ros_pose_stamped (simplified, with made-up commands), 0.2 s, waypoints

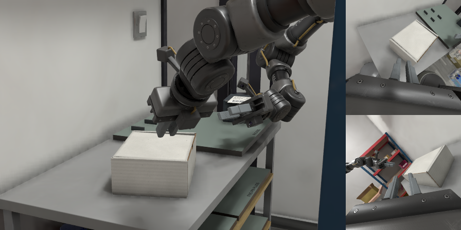R 443 -81 137, 70 71 7, 64 -59 -50, 26. L 591 203 174, 30 -65 -70, -91 -42 0, 14. Base. Camera 573 1090 424, 1 -97 -24, -100 -1 0
right_pose: {position: {x: 0.4428, y: -0.0810, z: 0.1365}, orientation: {x: -0.677, y: -0.092, z: -0.578, w: 0.446}}
right_gripper: {position: 0.0263}
left_pose: {position: {x: 0.5906, y: 0.2033, z: 0.1743}, orientation: {x: 0.775, y: -0.497, z: 0.329, w: 0.209}}
left_gripper: {position: 0.0143}
base: {forward: 0.0000, left: 0.0000, turn_left: 0.000}

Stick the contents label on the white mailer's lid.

right_pose: {position: {x: 0.4277, y: -0.0927, z: 0.1334}, orientation: {x: -0.652, y: -0.021, z: -0.601, w: 0.462}}
left_pose: {position: {x: 0.5907, y: 0.2035, z: 0.1741}, orientation: {x: 0.775, y: -0.497, z: 0.329, w: 0.209}}
